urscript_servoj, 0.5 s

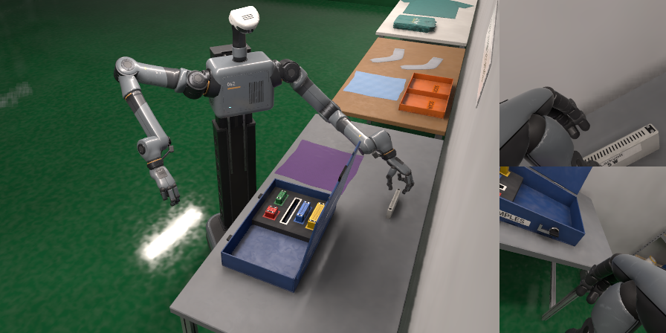R joints 56 118 -91 129 73 -14 22, 452 -423 150, 0 1 -100, 96 26 1, 44, tips 17 16 123, 26 77 125, 6 77 124, -13 40 67. L joints 14 42 -5 82 20 -57 57, 641 505 90, 23 -14 -96, -72 -69 -8, 40, tips 16 -18 123, 26 -75 124, 6 -75 125, -13 -40 66. Torso joints 744. Base. Camera 1790 -504 1237, -77 24 -59, 31 95 -2
servoj([0.9751, 2.0614, -1.5963, 2.2515, 1.2818, -0.2518, 0.3813]) # right
rq_move(138) # right
set_thumb([0.017, 0.016, 0.123]) # right
set_index([0.026, 0.077, 0.125]) # right
set_middle([0.006, 0.077, 0.124]) # right
set_ring([-0.013, 0.040, 0.067]) # right
servoj([0.2436, 0.7339, -0.0812, 1.4376, 0.3407, -0.9911, 0.9869]) # left
rq_move(149) # left
set_thumb([0.016, -0.018, 0.123]) # left
set_index([0.026, -0.075, 0.124]) # left
set_middle([0.006, -0.075, 0.125]) # left
set_ring([-0.013, -0.040, 0.066]) # left
set_torso([0.744])
set_base([0.000, 0.000, 0.0000])

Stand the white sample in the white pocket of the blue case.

rq_move(137) # right
set_index([0.026, 0.077, 0.126]) # right
servoj([0.3979, 0.7272, -0.2415, 1.3524, 0.1877, -1.1778, 0.9884]) # left
set_thumb([0.016, -0.019, 0.123]) # left
set_middle([0.006, -0.074, 0.125]) # left
set_base([0.000, 0.000, 0.0001])
